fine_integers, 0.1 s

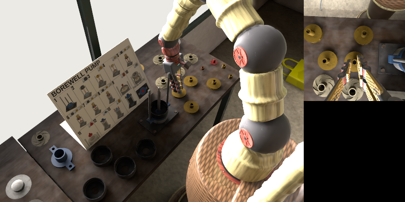R 430 -284 44, -26 1 -97, 6 100 -1, 18. Base. Camera 82 470 1060, 33 -49 -81, -84 -55 -1
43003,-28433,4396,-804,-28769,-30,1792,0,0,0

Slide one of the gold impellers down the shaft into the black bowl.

43062,-28450,7764,-808,-28775,-21,0,3,-3,-1
